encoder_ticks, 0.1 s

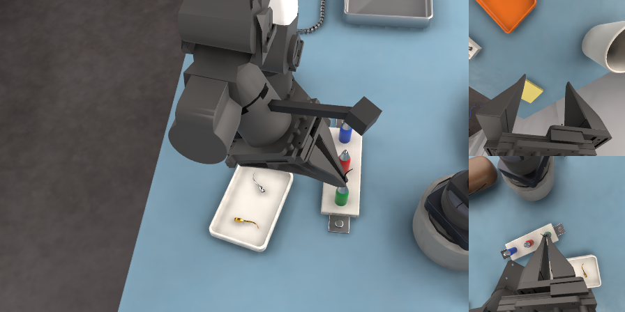R joints 41 -28 151 53 60 97, 93 -107 906, -28 42 -86, 81 58 1, 4. L joints 1 26 75 80 91 1, 397 296 959, -3 2 -100, 0 100 2, 75. Camera 334 140 1470, -24 -50 -83, -85 52 -7
2517,1726,3767,2653,2730,3148,4,2061,2347,2903,2962,3085,2062,75

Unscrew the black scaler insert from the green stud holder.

2516,1850,3698,2684,2728,2983,0,2061,2347,2903,2962,3085,2062,75
